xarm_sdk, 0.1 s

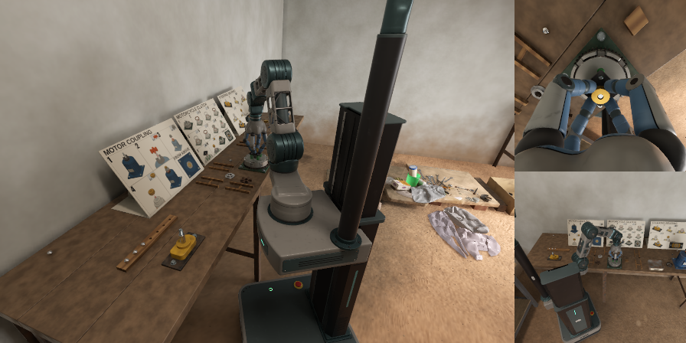R 89 -523 96, 0 0 -100, -88 48 0, 26, tips 0 -22 157, 23 0 157, 0 23 157, -22 0 157. Base. Camera 288 644 617, -15 -86 -49, -98 18 -1
arm.set_servo_cartesian([89.4, -522.7, 95.7, -179.9, 0.0, -118.4])
arm.set_gripper_position(135)
arm.move_thumb(0.0, -21.9, 156.6)
arm.move_index(22.5, 0.0, 156.9)
arm.move_middle(0.0, 22.6, 156.9)
arm.move_ring(-21.8, 0.0, 156.6)
base.move(0.0, 0.0, 0.0)

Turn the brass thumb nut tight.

arm.set_servo_cartesian([89.3, -522.6, 96.6, -179.9, 0.0, -145.4])
arm.set_gripper_position(56)
arm.move_thumb(0.0, -12.9, 152.6)
arm.move_index(7.6, -1.0, 149.9)
arm.move_middle(0.0, 7.6, 149.8)
arm.move_ring(-7.8, -1.0, 149.6)
